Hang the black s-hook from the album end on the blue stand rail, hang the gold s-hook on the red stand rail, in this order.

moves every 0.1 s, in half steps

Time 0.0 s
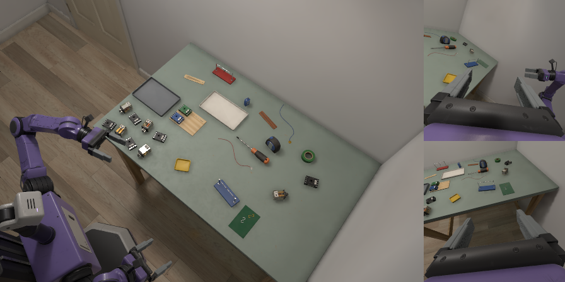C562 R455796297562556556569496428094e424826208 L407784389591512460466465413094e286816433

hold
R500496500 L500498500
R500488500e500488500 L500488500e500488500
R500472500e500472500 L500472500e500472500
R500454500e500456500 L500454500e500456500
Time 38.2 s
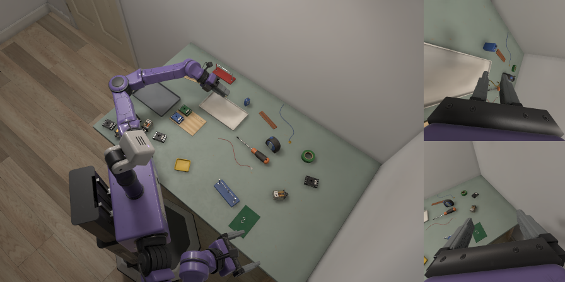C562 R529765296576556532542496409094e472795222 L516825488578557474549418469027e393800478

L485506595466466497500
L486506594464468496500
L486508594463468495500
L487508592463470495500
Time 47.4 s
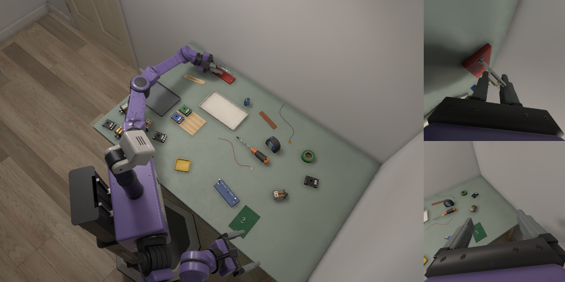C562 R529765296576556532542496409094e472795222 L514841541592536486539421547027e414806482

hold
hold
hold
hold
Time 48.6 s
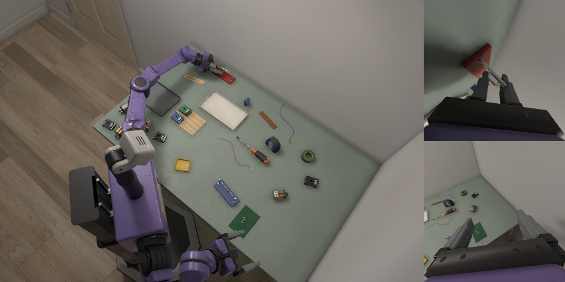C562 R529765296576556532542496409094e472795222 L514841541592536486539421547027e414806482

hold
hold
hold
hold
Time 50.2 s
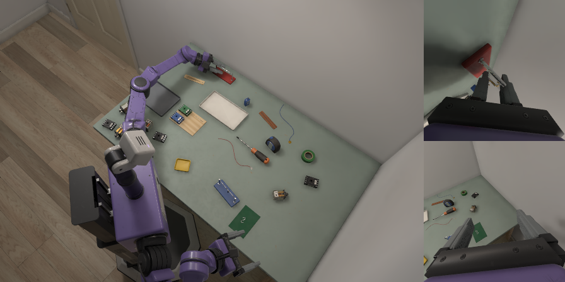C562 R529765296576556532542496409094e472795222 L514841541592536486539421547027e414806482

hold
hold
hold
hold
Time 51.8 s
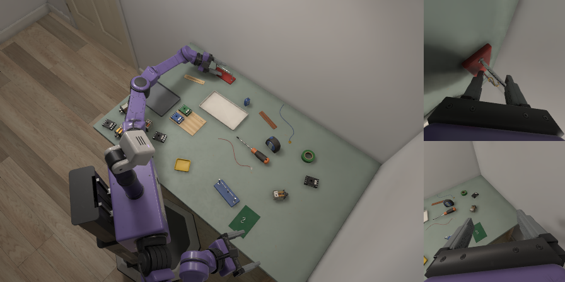C562 R529765296576556532542496409094e472795222 L514841541592536486539421547046e414806482

L487496501
L471488505
L447476508
L431462510
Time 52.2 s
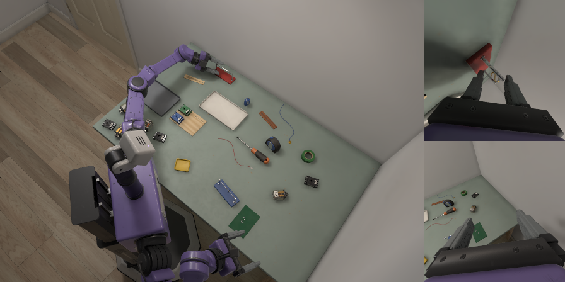C562 R529765296576556532542496409094e472795222 L509839542592537486539421547046e411805482

L421448510
L420434509
L427432509
L440436508
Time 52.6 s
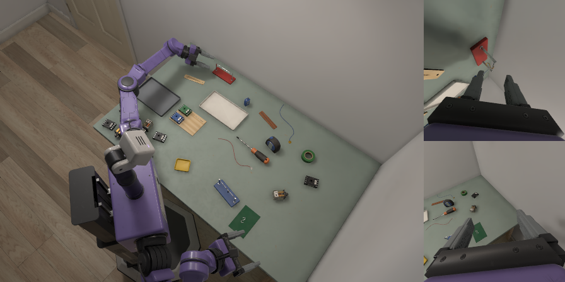C562 R529765296576556532542496409094e472795222 L496829544592536486538421547046e401803481

L458446506
L471460505
L483472503
hold
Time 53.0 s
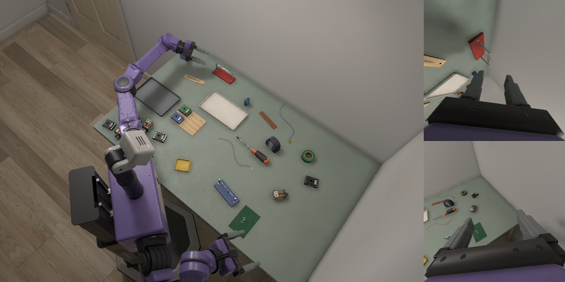C562 R529765296576556532542496409094e472795222 L491822544592537486539421547046e398802480

hold
hold
hold
hold
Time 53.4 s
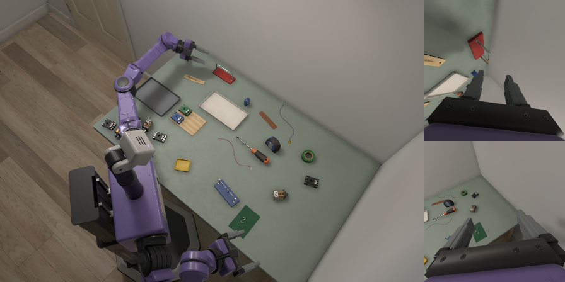C562 R529765296576556532542496409094e472795222 L491822545592536486539421547046e398802480

hold
hold
hold
hold
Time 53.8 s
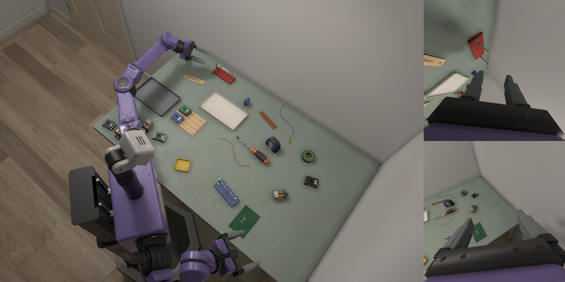C562 R529765296576556532542496409094e472795222 L491822545592536486539421547046e398802480

hold
hold
hold
hold
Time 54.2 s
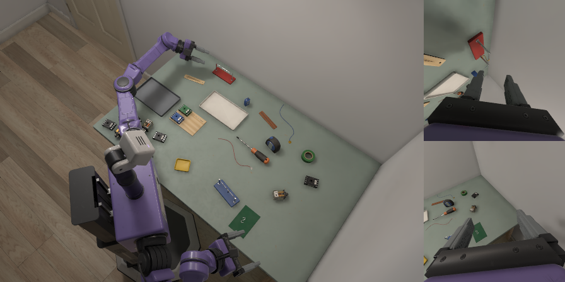C562 R529765296576556532542496409094e472795222 L491822544592536486539421547046e398802480

hold
hold
hold
hold
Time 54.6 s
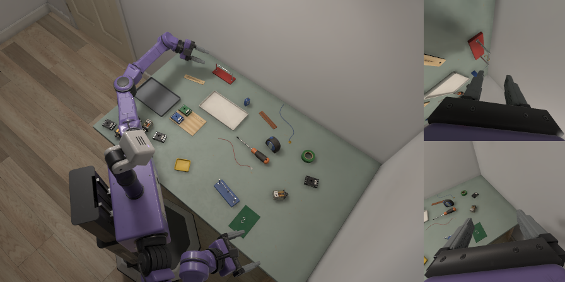C562 R529765296576556532542496409094e472795222 L491822544592536486539421547046e398802480

hold
hold
hold
hold
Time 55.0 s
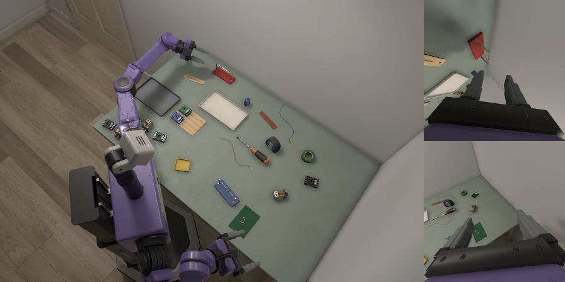C562 R529765296576556532542496409094e472795222 L491822544592536486539421547046e398802480

hold
hold
hold
hold
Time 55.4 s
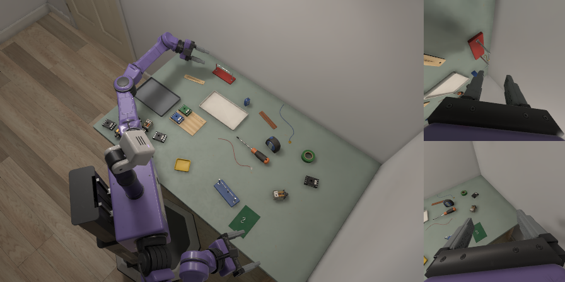C562 R529765296576556532542496409094e472795222 L491822544592536486539421547046e398802480

hold
hold
hold
hold
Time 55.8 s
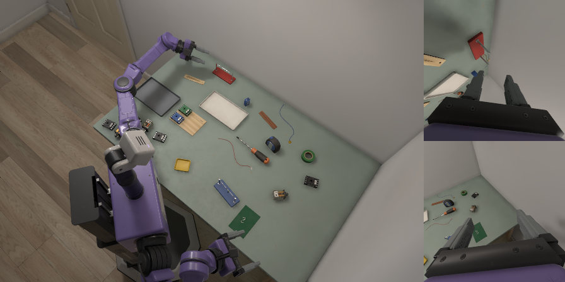C562 R529765296576556532542496409094e472795222 L491822544592536486539421547046e398802480

hold
hold
hold
hold
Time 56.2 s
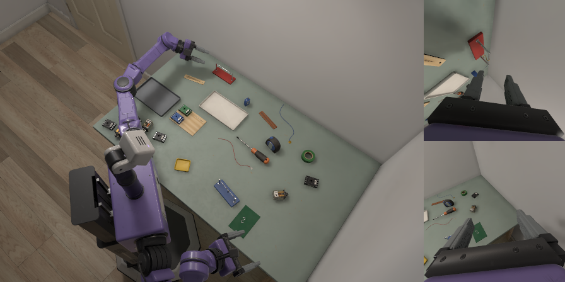C562 R529765296576556532542496409094e472795222 L491822544592536486539421547046e398802480

hold
hold
hold
hold
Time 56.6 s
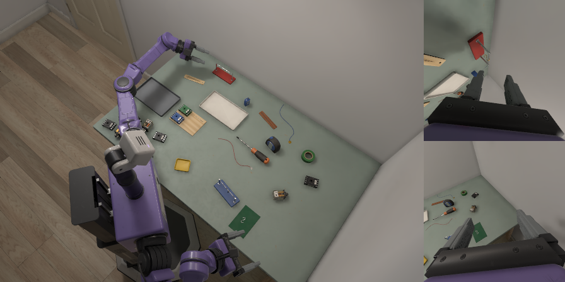C562 R529765296576556532542496409094e472795222 L491822544592536486539421547046e398802480

hold
hold
hold
hold
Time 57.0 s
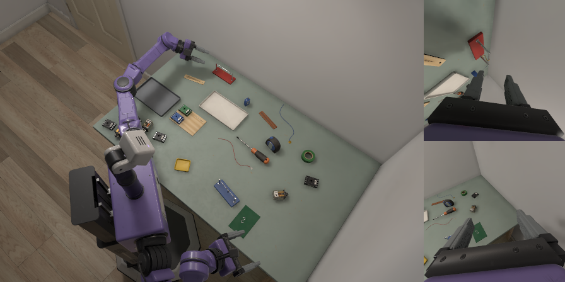C562 R529765296576556532542496409094e472795222 L491822544592536486539421547046e398802480

hold
hold
hold
hold
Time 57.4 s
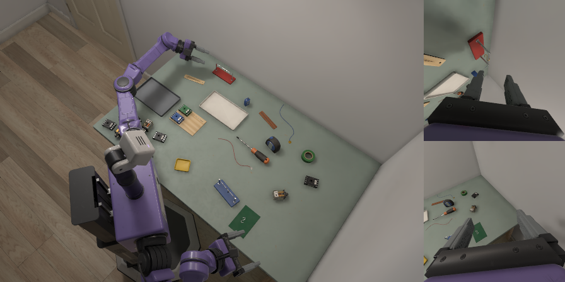C562 R529765296576556532542496409094e472795222 L491822544592536486539421547046e398802480

hold
hold
hold
hold
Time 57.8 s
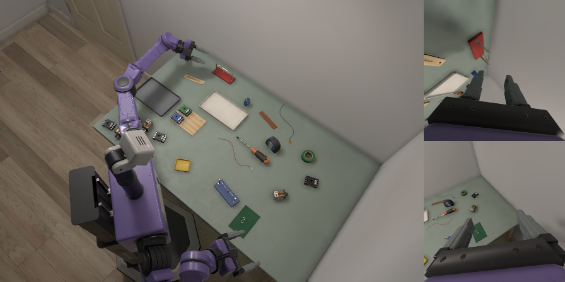C562 R529765296576556532542496409094e472795222 L491822544592536486539421547046e398802480

hold
hold
hold
hold
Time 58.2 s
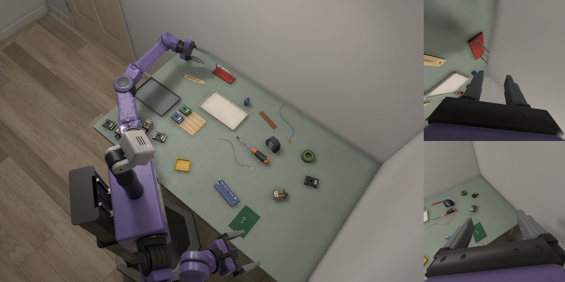C562 R529765296576556532542496409094e472795222 L491822544592536486539421547046e398802480

hold
hold
hold
hold
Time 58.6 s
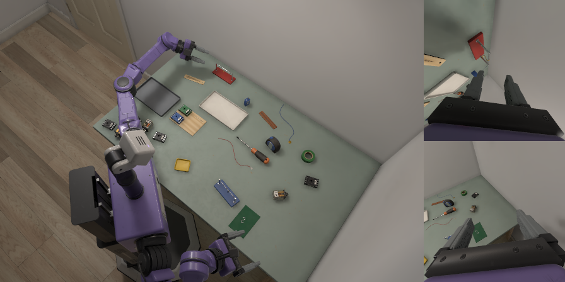C562 R529765296576556532542496409094e472795222 L491822544592536486539421547046e398802480

hold
hold
hold
hold
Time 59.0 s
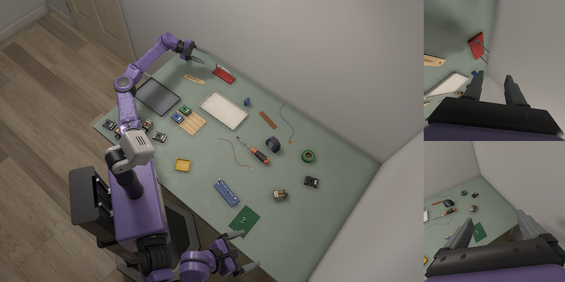C562 R529765296576556532542496409094e472795222 L491822544592536486539421547046e398802480

hold
hold
hold
hold
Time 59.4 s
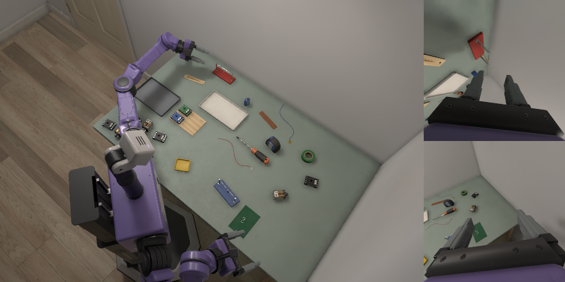C562 R529765296576556532542496409094e472795222 L491822544592536486539421547046e398802480

hold
hold
hold
hold
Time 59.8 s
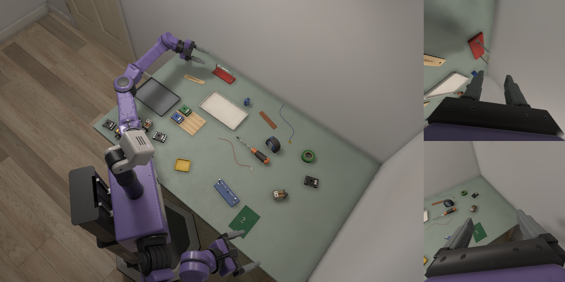C562 R529765296576556532542496409094e472795222 L491822544592536486539421547046e398802480

done
